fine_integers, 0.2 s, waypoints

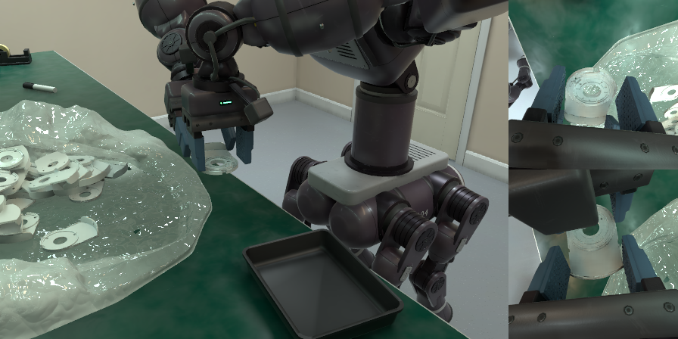R 711 242 906, 18 77 -61, 97 -24 0, 59. L 723 301 907, 1 1 -100, 98 -21 1, 58. Camera 1034 853 1188, -50 -75 -43, -83 56 -1
71121,24241,90598,-18983,-14919,-9299,5907,72274,30110,90689,24418,19699,232,5752

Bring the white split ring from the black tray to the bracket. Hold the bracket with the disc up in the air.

71097,24251,90628,-18982,-14921,-9303,4918,71687,30855,91583,24026,18878,746,5752
